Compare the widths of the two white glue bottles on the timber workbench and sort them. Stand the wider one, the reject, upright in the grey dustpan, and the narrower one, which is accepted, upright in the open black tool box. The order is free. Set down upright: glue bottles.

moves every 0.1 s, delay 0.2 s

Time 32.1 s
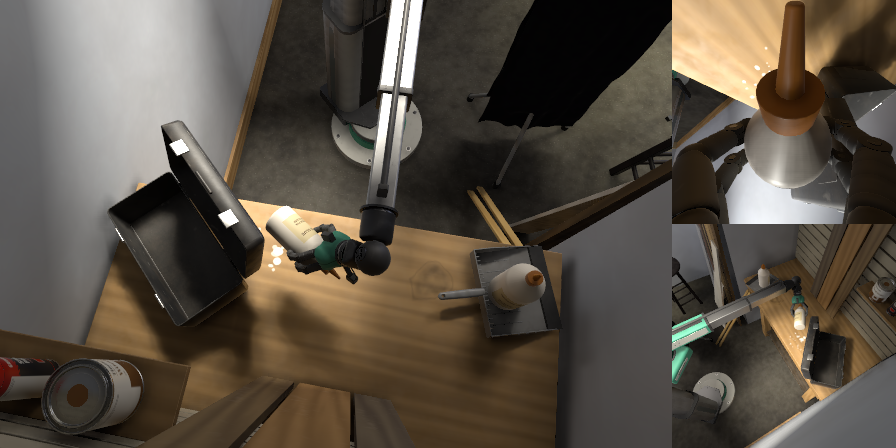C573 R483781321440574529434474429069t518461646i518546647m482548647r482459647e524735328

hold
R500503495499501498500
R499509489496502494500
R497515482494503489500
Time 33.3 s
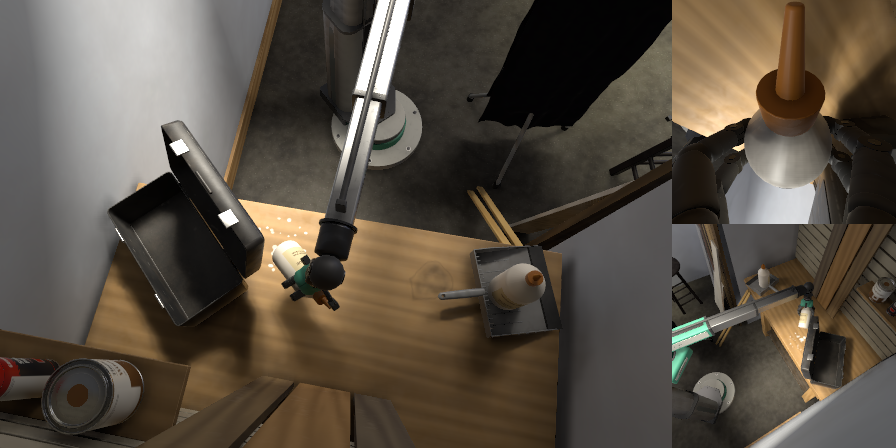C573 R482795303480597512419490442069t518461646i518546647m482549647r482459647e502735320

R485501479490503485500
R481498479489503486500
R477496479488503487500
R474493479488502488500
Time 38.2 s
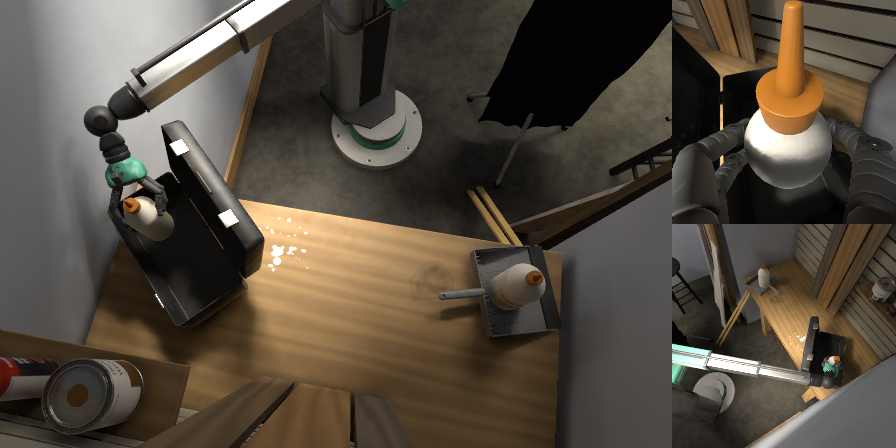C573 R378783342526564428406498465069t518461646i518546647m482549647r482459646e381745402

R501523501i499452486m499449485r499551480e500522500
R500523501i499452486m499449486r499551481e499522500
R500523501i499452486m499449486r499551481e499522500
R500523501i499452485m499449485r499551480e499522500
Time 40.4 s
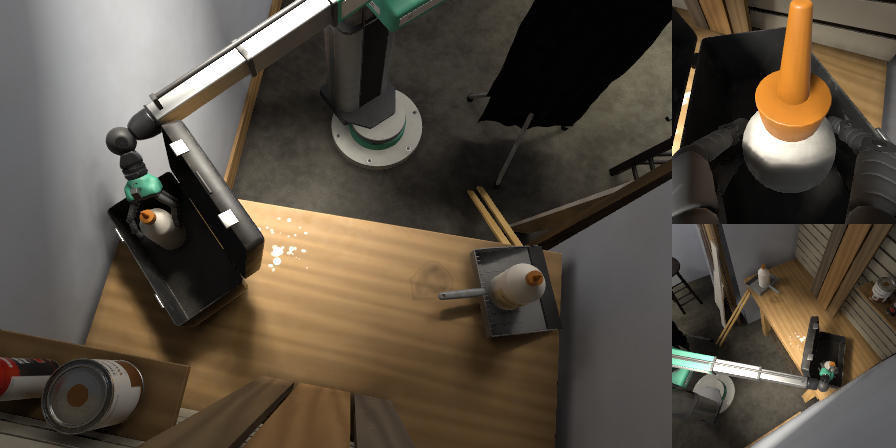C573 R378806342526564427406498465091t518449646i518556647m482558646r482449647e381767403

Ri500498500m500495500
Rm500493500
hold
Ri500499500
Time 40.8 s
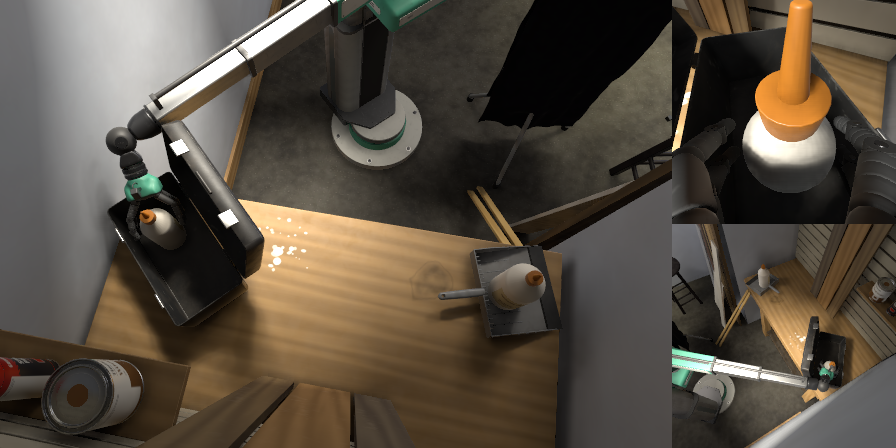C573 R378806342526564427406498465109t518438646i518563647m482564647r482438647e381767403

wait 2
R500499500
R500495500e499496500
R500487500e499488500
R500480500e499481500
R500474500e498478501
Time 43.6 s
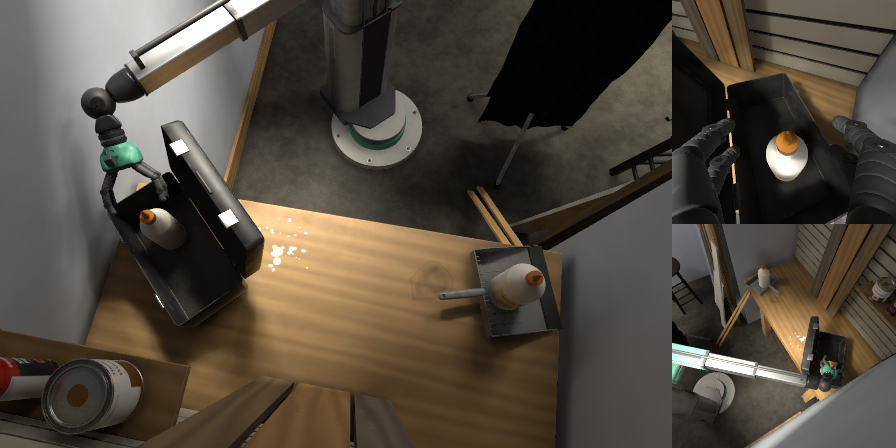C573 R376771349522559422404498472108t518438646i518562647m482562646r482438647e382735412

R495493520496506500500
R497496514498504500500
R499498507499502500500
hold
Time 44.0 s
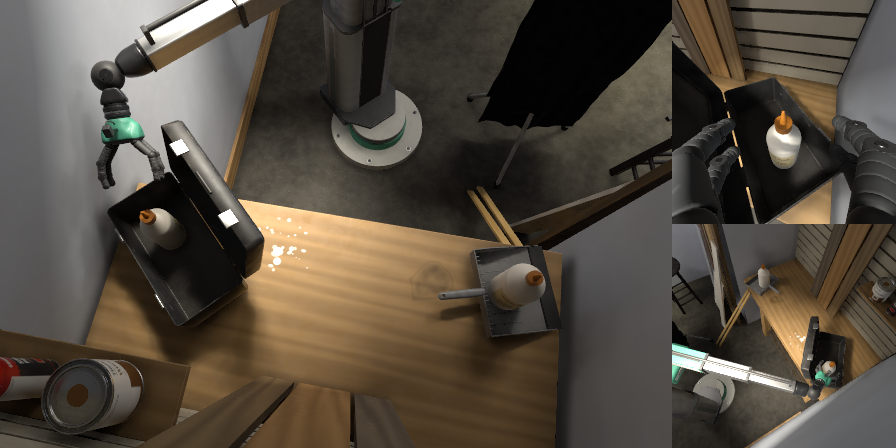C573 R373767362513552416401498484108t518438646i518562647m482562646r482438647e386735428

hold
hold
R500500500
R499500500
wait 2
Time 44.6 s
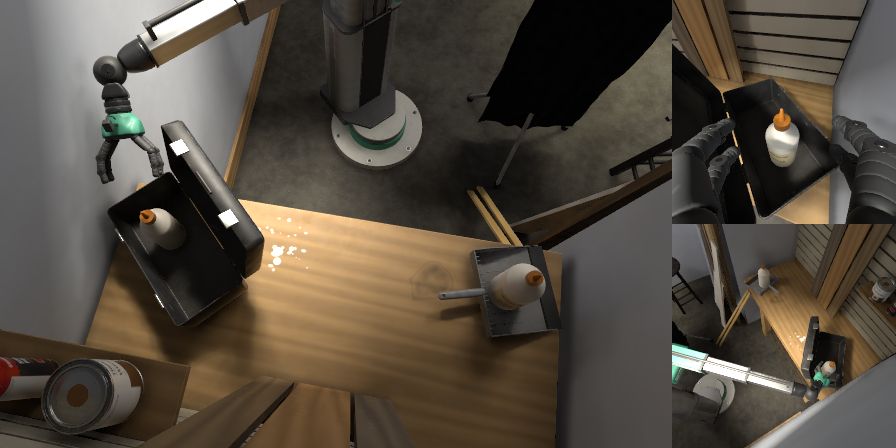C573 R373767364511552415401498486108t518438646i518562647m482562646r482438647e386735430

hold
hold
hold
hold
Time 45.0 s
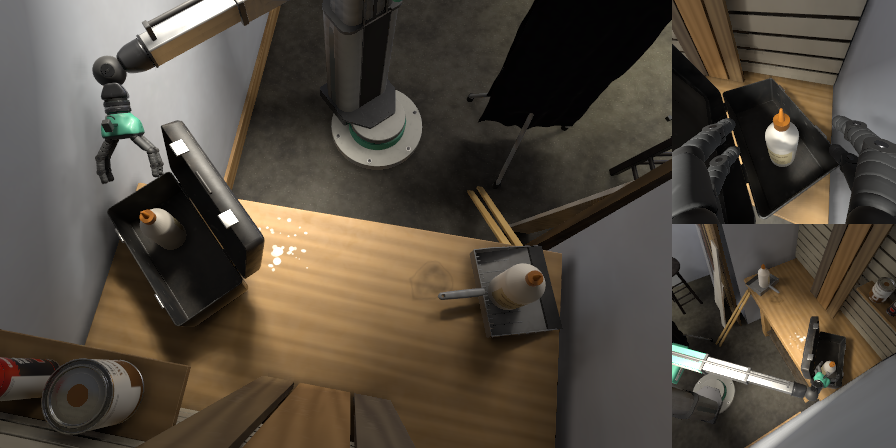C573 R372767364511552415401498486108t518438646i518562647m482562646r482438647e386735430

hold
hold
hold
hold
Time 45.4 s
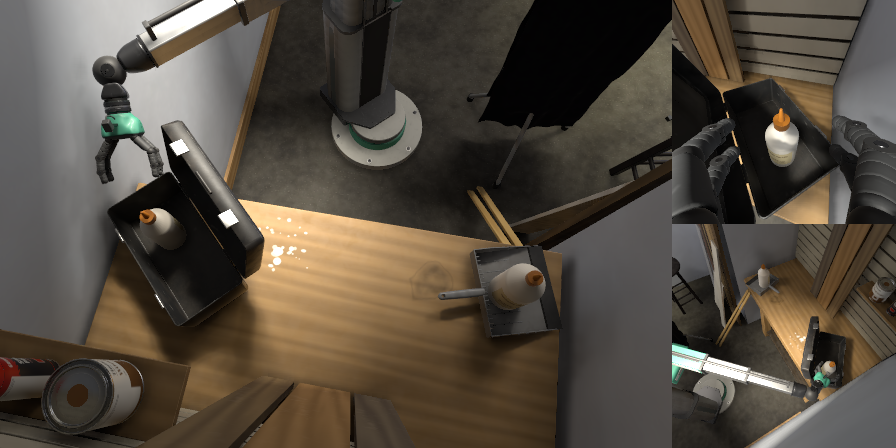C573 R372767364511552415401498486108t518438646i518562647m482562646r482438647e386735430

done
